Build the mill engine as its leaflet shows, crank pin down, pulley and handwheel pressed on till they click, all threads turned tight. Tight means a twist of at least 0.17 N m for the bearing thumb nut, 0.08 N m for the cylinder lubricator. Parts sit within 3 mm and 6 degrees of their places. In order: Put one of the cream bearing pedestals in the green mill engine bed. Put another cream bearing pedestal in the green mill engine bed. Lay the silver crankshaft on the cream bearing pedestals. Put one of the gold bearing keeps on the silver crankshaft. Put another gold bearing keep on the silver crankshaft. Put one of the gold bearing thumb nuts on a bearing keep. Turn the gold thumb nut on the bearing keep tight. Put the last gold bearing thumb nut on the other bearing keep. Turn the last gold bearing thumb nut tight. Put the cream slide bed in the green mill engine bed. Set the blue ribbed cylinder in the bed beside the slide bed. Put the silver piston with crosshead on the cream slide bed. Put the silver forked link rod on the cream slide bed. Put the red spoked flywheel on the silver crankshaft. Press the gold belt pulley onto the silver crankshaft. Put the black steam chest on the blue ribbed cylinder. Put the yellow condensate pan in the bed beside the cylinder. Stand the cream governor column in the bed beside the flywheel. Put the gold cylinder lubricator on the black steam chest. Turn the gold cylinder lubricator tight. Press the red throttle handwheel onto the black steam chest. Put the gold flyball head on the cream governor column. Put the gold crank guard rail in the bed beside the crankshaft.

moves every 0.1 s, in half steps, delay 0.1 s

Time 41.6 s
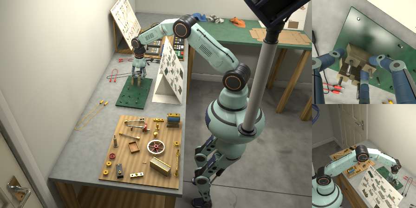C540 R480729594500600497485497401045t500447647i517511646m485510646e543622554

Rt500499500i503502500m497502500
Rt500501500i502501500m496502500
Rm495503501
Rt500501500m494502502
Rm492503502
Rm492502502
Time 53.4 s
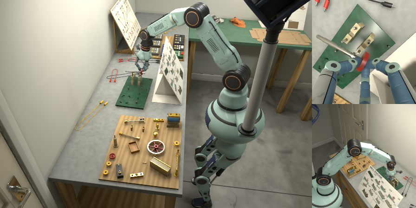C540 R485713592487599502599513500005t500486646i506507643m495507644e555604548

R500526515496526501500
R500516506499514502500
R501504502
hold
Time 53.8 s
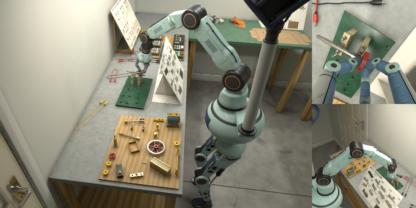C540 R485718595486599503597514483005t500486646i506507643m495507644e553608551

hold
R500500500
R500502500499500498500
R500506500498500499500
R498508501498502499500
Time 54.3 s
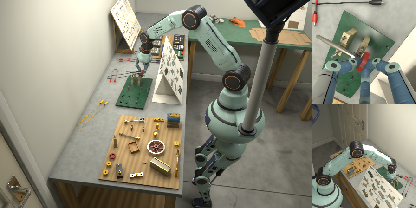C540 R485719595487599502598513483005t500486646i506507643m495507644e553608551

R499506502498502499500
R498504501
hold
R500502500
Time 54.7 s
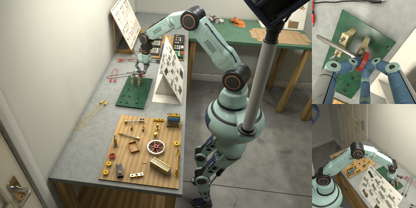C540 R485720595488599501598512482005t500486646i506507643m495507644e552609552

R502506499
R500510500
R500510500
R500510500
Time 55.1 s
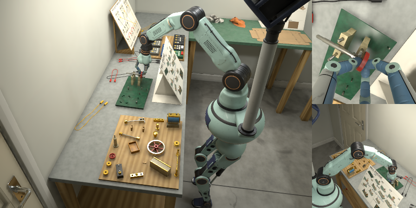C540 R485722595488599501598512482005t500486646i506507643m495507644e551610552

R500510500
R500510500
R500508500
hold
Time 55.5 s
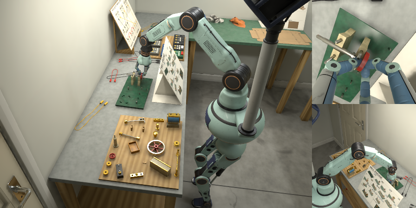C540 R485724595488599501598512482005t500486646i506507643m495507644e551611553

R500502500
R500502500
hold
R500500500
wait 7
Rt500516492i489490492m511489491
Rt500508497i496495497m505495496
Rt500499500i502500500m498500500
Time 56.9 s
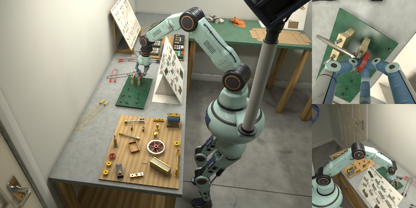C540 R485724595487599501598512482005t500487646i506507643m495507644e551611553

Rt500498500i504501500m496501500
Rt500498500m496501500
Ri502500500
Ri501500500m499500500
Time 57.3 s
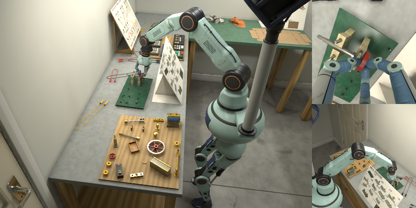C540 R485724595487599501598513482011t500484647i509508643m491508644e551611553

R500494500i499500500
R500482500t500499499m501500500
R502472499
R502466499
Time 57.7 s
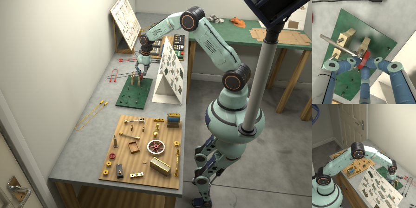C540 R485722595487599501598513482012t500484646i509508643m491509644e551610552

R500472500i502500501m498500501
Rt500500501i504500502m496500502
R500498500i505501503m495500502
Ri504501502
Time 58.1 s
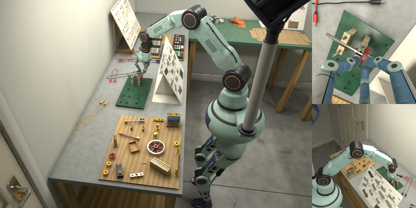C540 R485717595487599501598513482014t500483646i511508645m489508645e553608551

Rt500497500i503500501m497500501
Rt500493499i506503500m494503500
Rt500492499i506503500m494503500
Rt500490500i506503500m494503500
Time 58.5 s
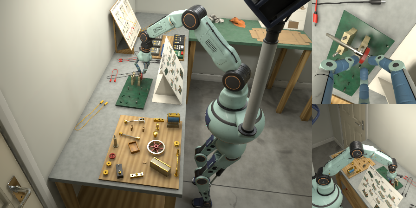C540 R485717595487599501598512482027t500477646i518510646m483510646e553608551

Rt500488501i504502501
Rt500487501
Rt500488500
Rt500488500
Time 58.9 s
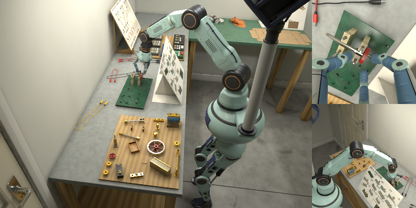C540 R485717595487599501598512482041t500464647i521512647m479512646e553608551

Rt500491500
Rt500495500
hold
hold
R499494482500494500500
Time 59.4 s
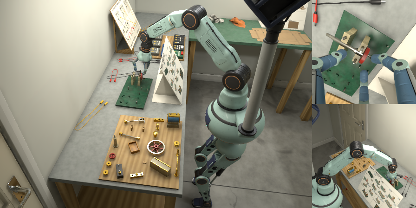C540 R485717595487599501598512482048t500453647i521512647m479512646e553608551

R500486461502488499500
R500484438504480499500
R500486421503472497500
R499488401503462497500
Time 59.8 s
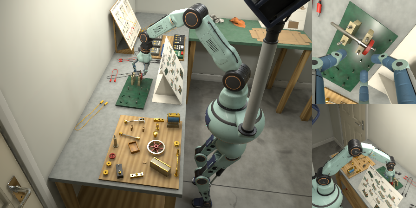C540 R486715587488599501599512491048t500453647i521512647m479512646e554604547

R499490386503452497500
R501494378505444497500
R500496376505438497500
R500500374505432497500
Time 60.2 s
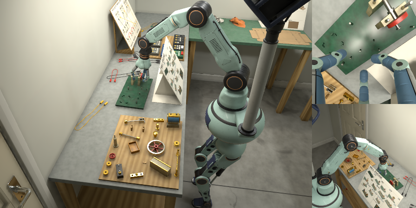C540 R486713560490599501594510532048t500453647i521512647m479512646e557597532

R500502376505430497500
R500502376505426497500
R500504376505424497500
R499506378505424497500
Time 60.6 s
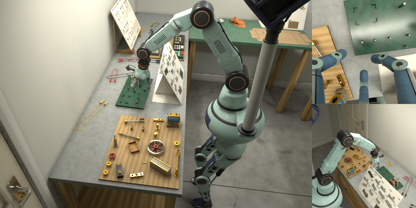C540 R486713536491600501569505572048t500453647i521512647m479512646e557595523

R499506380505422497500
R500506382503422497500
R500508384503422497500
R500510384503422497500
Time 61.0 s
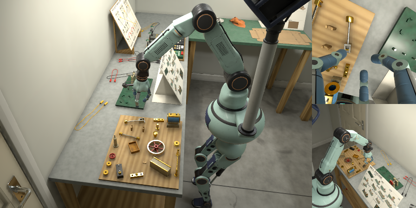C540 R486714509493600501517500598048t500453647i521512647m479512646e557595512

R500510384503424495500
R500510382503424495500
R498512383501424498500
R500514382501424498500
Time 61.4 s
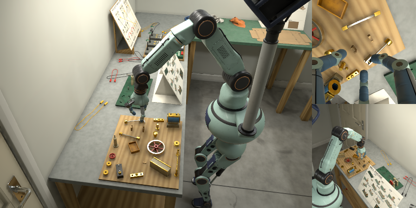C540 R487716484496600501459497591048t500453647i521512647m479512646e554598501

R501514378501424498500
R500516376501426498500
R500518376499428498500
R500520376499432496500
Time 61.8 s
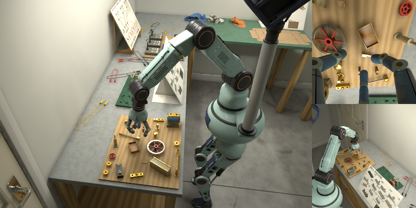C540 R487719457497600501416497554048t500453647i521512647m479512646e551604488

R500522376499436496500
R500524382499444498500
R500526388500450500500
R500526407498462501500
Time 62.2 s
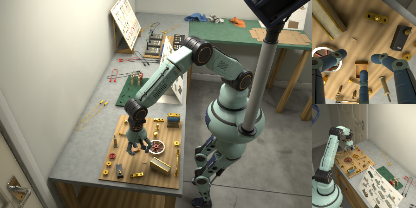C540 R487724430499600501400499508048t500453647i521512647m479512646e547616473

R500524423498472499500
R500522444498480499500
R500520463498488501500
R501512481498494501500
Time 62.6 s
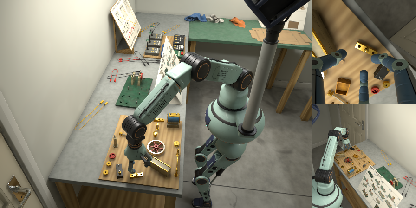C540 R487730413500600500401500484048t500453647i521512647m479512646e546627463

R500502494
hold
hold
R501514502
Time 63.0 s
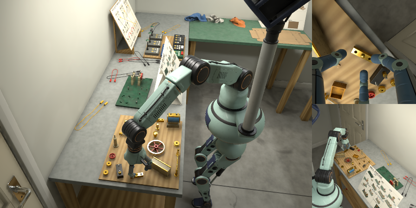C540 R487731410500600500402500481048t500453647i521512647m479512646e546629462

R501526502502500501500
R500532500
R500532500
R500530500
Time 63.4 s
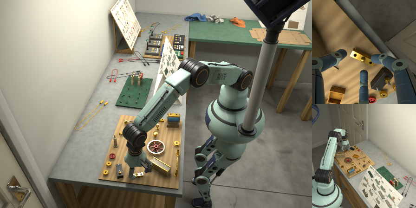C540 R487736410500600501402500481048t500453647i521512647m479512646e545632461

R500524500
hold
hold
hold
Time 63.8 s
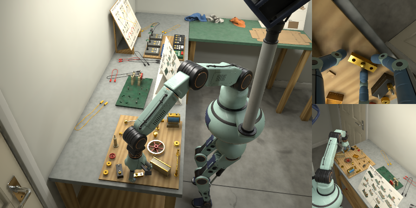C540 R487740410500600501402500481048t500453647i521512647m479512646e544634460

Rt500505500i495497500m504498500
R500502500
Rt500505500i495497500m504498500
Rt500505500i495497500m504498500
Rt500505500i495497500m504498500
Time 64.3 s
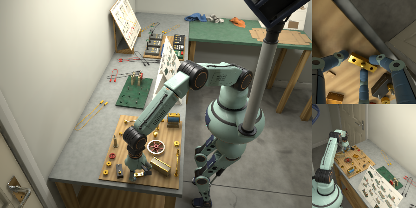C540 R487741410500600501402500481039t500458647i517510647m482510646e544634460

Rt500505500i495497499m504498500
Rt500501500i498499499m501500500
Rt500505499i493496496m506497497
Rt500509497i488493493m511494493
Rt500512497i485492492m514492492
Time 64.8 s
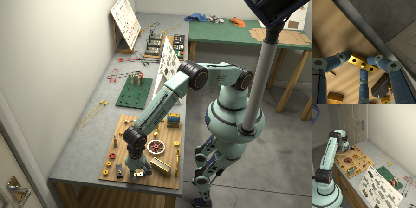C540 R487741410500600501402500481032t500462647i514508647m485509647e544634460

hold
Rt500509498m513494494
Ri486494493
Rm514495494
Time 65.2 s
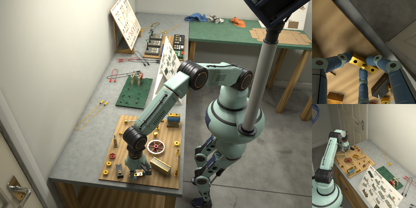C540 R487741410500600501402500481027t500465646i513506646m486506645e544634460

Rm514496493
R500492506
R498480515
R497472534500496500500t500507498i485495492
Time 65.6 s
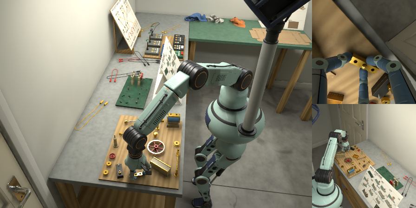C540 R487740411500600501402500481027t500466646i513506646m486507646e544634460

R495472561500492500500
R492474587500490500500
R491472606500486500500
R489472617499482498500
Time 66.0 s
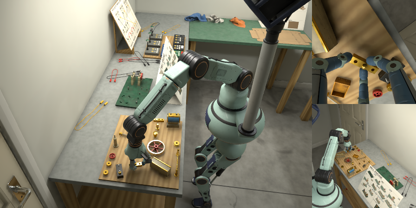C540 R486734426499600500403499475027t500466646i513507646m486507646e544621471

R488472621501480498500
R489474623502478499500i484496492m514497493
R488474625502478499500
R490474625502476499500
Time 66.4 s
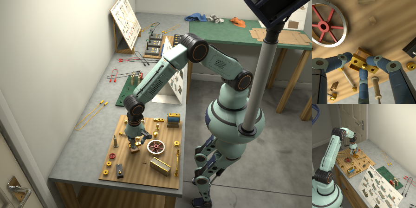C540 R484728449500600500407499462027t500466646i513507646m486507646e545613483

R490476625502474499500
R488476625502472499500
R488476625502472499500
R490478625502472499500
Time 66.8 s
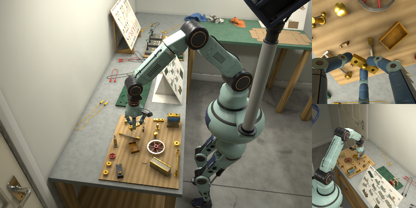C540 R481723477500600500417499445027t500466646i513507646m486508646e546606497

R490478625502472499500t500506498i485495492m516497492
R488480625502472499500
R487480623502472499500
R488480627502472499500t500505499m515497493
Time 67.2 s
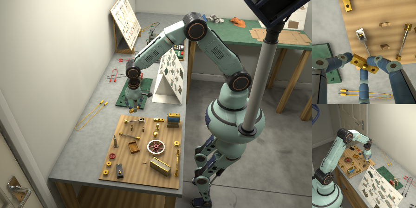C540 R478718504500600499430499428027t500466646i513508647m486508646e547602510

R490482627502472499500
R490484625502472499500i484496492
R487484623502472501500
R489484623502474501500
